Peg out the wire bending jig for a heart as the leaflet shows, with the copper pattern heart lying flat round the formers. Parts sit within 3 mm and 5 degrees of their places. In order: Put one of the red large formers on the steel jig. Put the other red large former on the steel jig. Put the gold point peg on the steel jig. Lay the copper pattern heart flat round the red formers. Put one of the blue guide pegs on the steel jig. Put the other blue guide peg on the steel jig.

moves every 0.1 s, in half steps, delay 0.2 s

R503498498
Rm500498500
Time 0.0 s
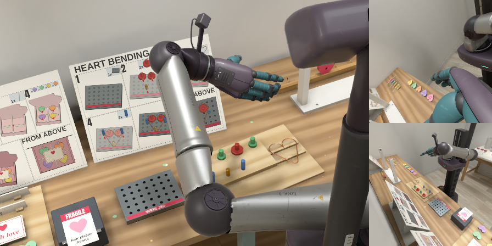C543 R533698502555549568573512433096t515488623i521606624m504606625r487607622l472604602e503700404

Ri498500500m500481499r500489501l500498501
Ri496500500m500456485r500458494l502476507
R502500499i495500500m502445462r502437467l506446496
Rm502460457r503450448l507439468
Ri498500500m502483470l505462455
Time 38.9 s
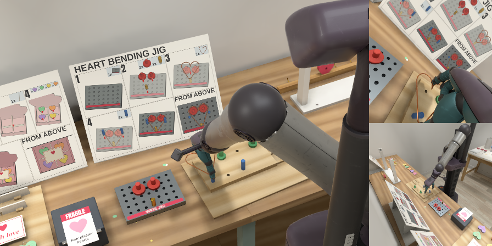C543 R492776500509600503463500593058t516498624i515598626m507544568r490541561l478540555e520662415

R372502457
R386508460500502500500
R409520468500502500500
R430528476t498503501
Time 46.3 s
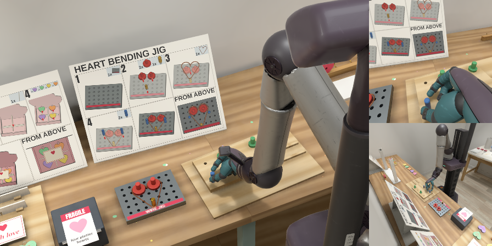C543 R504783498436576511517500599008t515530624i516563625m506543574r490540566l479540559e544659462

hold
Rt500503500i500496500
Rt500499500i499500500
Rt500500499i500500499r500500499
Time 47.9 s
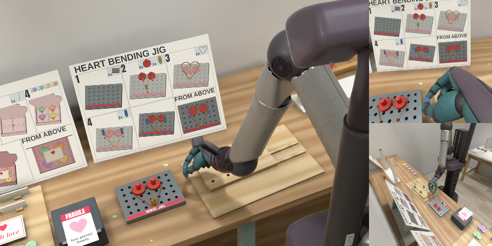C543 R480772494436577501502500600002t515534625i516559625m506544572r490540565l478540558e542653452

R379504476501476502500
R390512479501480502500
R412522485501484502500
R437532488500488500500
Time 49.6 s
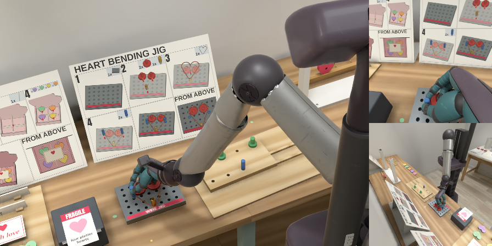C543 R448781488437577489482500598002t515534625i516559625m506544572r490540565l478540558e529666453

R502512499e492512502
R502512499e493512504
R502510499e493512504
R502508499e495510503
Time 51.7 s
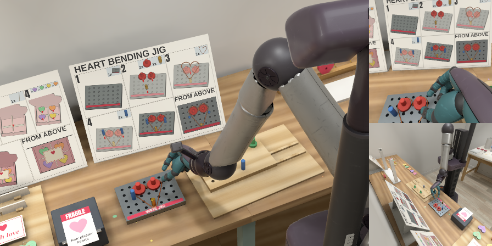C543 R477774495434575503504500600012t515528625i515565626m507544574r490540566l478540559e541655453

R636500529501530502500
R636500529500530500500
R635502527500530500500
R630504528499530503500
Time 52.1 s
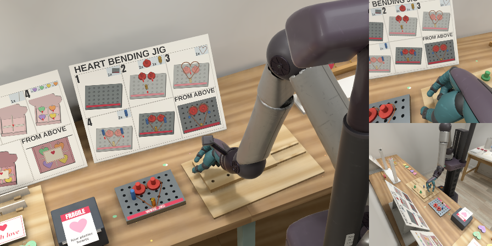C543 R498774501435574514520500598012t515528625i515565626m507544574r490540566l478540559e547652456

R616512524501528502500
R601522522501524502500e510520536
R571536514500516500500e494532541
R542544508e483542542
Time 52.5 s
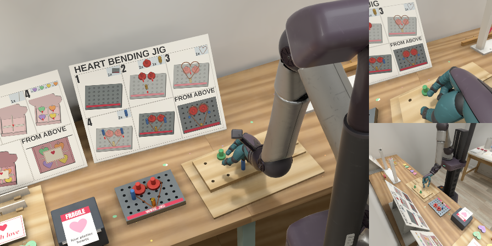C543 R518775506437574524536500593012t515528625i515565626m507544574r490540566l478540559e552653461

R521542504e482542536
R509532499
R504518500
hold
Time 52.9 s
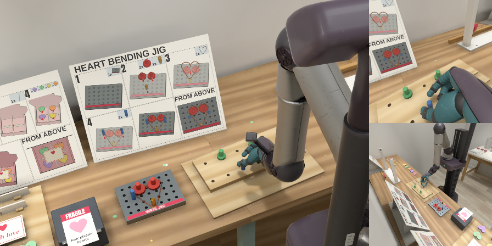C543 R525782508438574527541500591012t515528625i515565626m507544574r490540566l478540559e549659467

R502502499
hold
hold
Rt500507500i500495500
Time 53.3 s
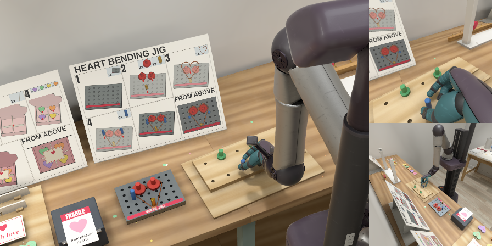C543 R525784508438574527541500591012t515528625i515565626m507544574r490540566l478540559e549660468

hold
Rt500507500i500494500
Rt500507499i501494500
Rt500504500
Rt500502499i500498499
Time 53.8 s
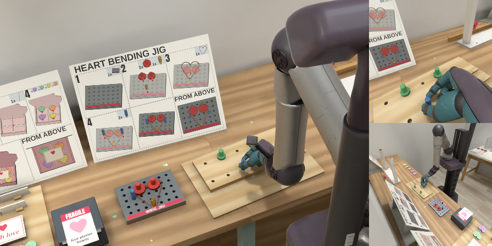C543 R525784508439574527541500591002t515535625i516559626m507544574r490540566l478540559e549660468

R502492499m500500499r500500499l501500499
R502482499
R496464498
R485442495501498502500
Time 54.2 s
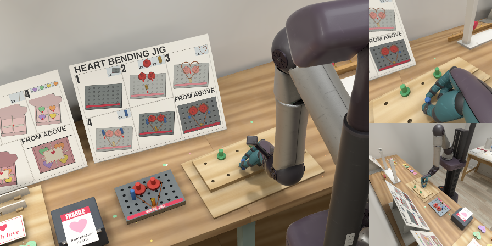C543 R525783508439574527541500591002t515535625i516559626m507544574r490540565l479540559e549659467

R458436488501492502500
R422446481500486500500
R392466475500480500500
R374482475500478500500
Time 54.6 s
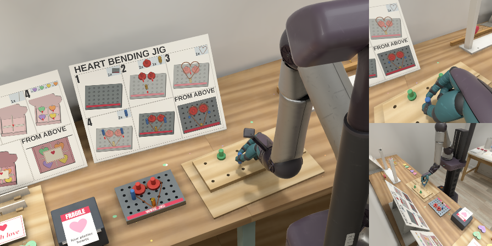C543 R520774507437574525538500593002t515535625i516559626m507544573r490540565l479540558e552652459

R367492472500476500500
R367496472500476500500
R367498472500476500500
R369500471500476500500
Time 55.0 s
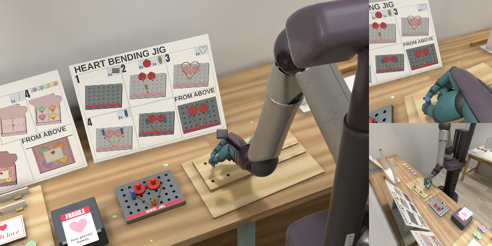C543 R499772502435574517526500597002t515535625i516559626m507544573r490540565l479540558e547651454

R377504473500478500500e453524484
R390512475501480502500e453528488
R412522480501484502500
R435532485500488500500
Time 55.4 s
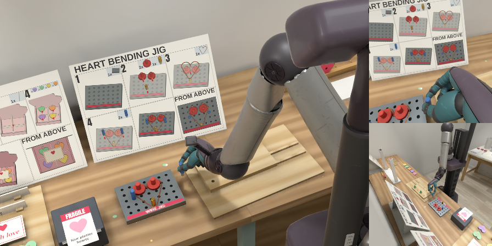C543 R478773497433574509514500599002t515535625i516559626m507544573r490540565l479540558e539655452

R460534491500492500500
R480530493
R492522495
hold
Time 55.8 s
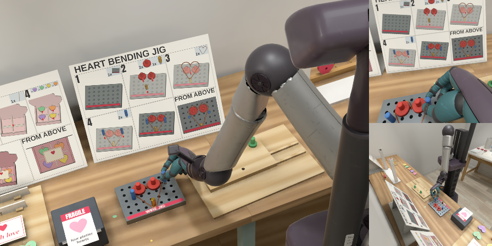C543 R470778495433574505508500600002t515535625i516559626m507544573r490540565l479540558e535659452

hold
hold
hold
R502500499
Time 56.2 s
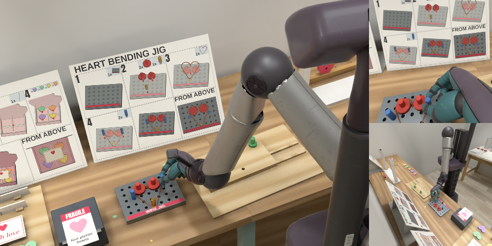C543 R469780495433574505508500600002t515535625i516559626m507544573r490540565l479540558e533662454

R500504500
R500506500
R502508499
R502510499
R502512499
R502514499
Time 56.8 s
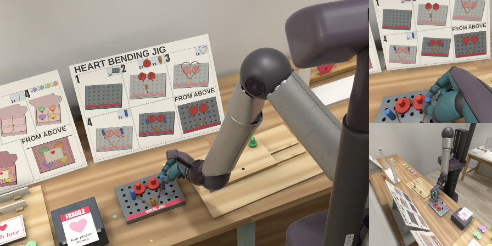C543 R469781495433574505508500600002t515535625i516559626m507544573r490540565l479540558e532663454

R502514499
R502510499
R502506499
hold
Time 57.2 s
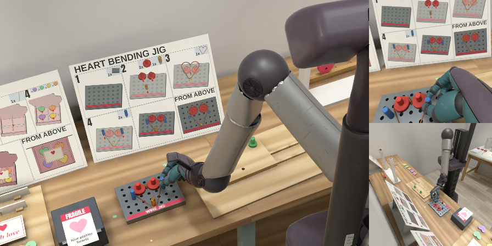C543 R469784495433574505508500600002t515535625i516559626m507544573r490540565l479540558e531665455

hold
hold
Rm500500499
R503496498t500501500i500499500
R503486498t500499500i500501500m500500501
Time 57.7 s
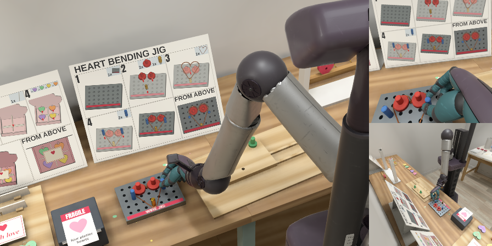C543 R469785495433574505508500600002t515535625i516559626m507544573r490540565l479540558e531666456

R503472498t500497500i500503500m500500501
R503446498t500495500i499505500
R506422494t500487500i499513500r500500501l500500501
R519402484
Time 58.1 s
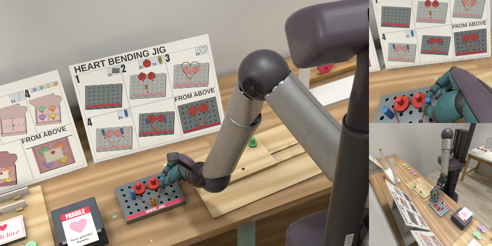C543 R469781495433574505508500600006t515532625i515562626m507544574r490540565l479540558e533663454

R536392470i500507500
R559398454
R573412443
R577432438
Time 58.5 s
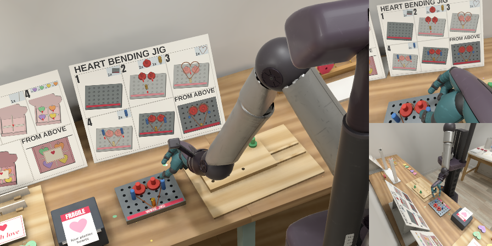C543 R473765492433574505508500600022t514521625i515572626m507544574r490540566l479539559e543650446

R574446440
R563458449
R552466458
R540476469
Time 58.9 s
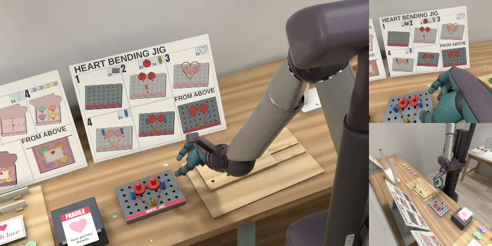C543 R485755482433574505508500600023t514521625i515572626m507544574r490540566l479539559e555640437

R527484479
R516490488
hold
hold
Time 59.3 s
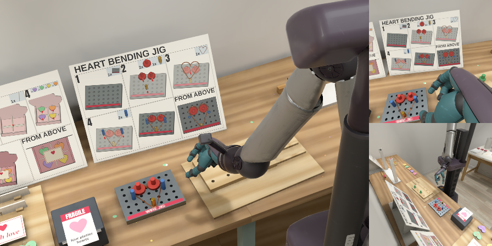C543 R490752479433574505508500600023t514521625i515572626m507544574r490540566l479539559e560637433

hold
hold
hold
hold
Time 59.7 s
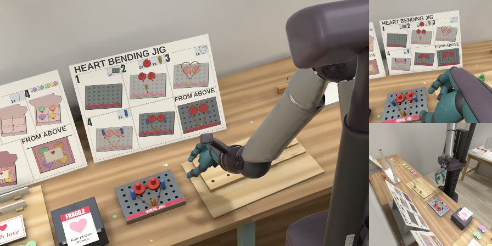C543 R490752478433574505508500600023t514521625i515572626m507544574r490540566l479539559e560637433

hold
hold
hold
hold
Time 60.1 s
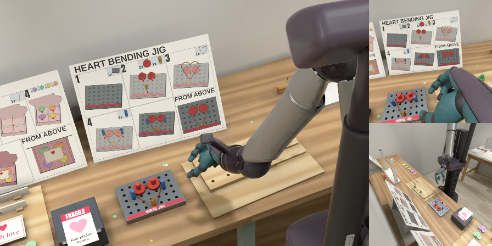C543 R490752478433574505508500600023t514521625i515572626m507544574r490540566l479540559e560637433

done
